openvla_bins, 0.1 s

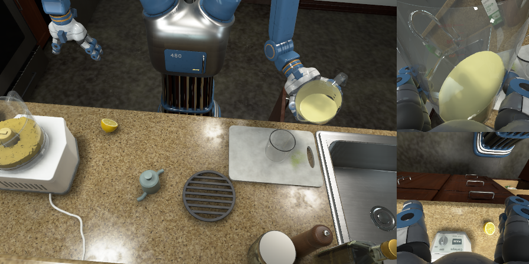R -412 -275 883, -4 54 84, 100 8 0, 115, tips 0 -72 116, 15 70 117, -15 70 117. L 359 -89 794, 45 86 -27, -79 52 34, 102, tips 0 63 116, 15 -62 118, -15 -60 118. Camera 1238, 4 -54 -84

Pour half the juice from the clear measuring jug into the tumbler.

128 128 128 128 128 128 255 128 128 128 128 128 128 128 128 128 127 133 135 134 135 124 193 128 128 128 128 128 128 128 128 128
